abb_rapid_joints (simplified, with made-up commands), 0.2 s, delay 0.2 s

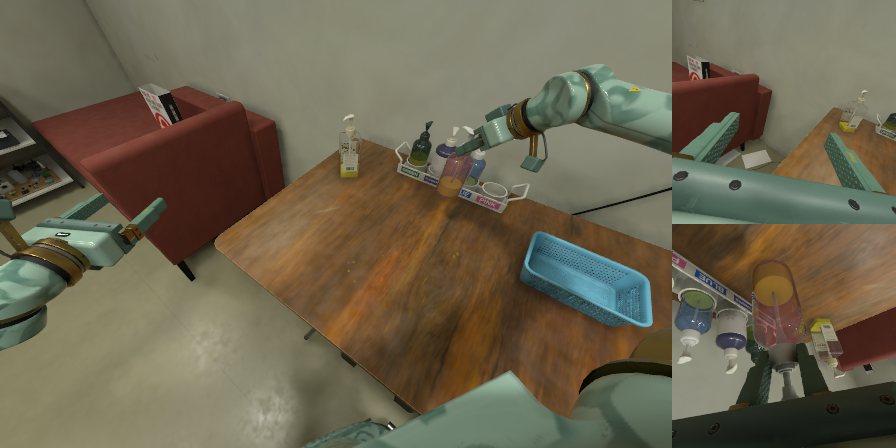R joints 125 86 -116 98 -107 57 -10, 553 -501 243, 63 9 -77, -14 99 0, 29. L joints 70 66 -78 123 -5 -36 -82, 588 209 261, 90 -41 -13, -42 -91 -2, 100. Torso joints 274. Base. Head -20 48. Camera 167 -27 557, 63 -23 -74, -34 -94 0
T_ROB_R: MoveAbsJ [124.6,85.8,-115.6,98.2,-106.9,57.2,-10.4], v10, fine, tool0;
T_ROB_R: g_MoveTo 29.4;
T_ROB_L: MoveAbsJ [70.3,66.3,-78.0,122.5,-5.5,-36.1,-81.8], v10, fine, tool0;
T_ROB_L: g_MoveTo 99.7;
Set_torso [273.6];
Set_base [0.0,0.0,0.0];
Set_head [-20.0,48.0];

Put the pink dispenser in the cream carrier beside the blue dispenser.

T_ROB_R: MoveAbsJ [129.0,83.4,-109.3,86.2,-115.7,71.4,-7.4], v300, fine, tool0;
T_ROB_R: g_MoveTo 23.5;
Set_base [0.1,-0.2,0.0];
Set_head [-19.9,47.9];
